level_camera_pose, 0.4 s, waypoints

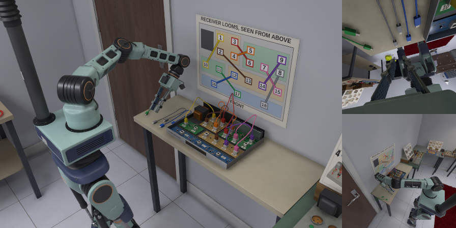R -138 897 1448, -54 71 -45, 64 0 -77, 25. Base. Camera 991, -3 55 84, 100 6 0
R465724612446571455564500423025 B500500500

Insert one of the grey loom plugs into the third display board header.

R465742612447571454566500425025
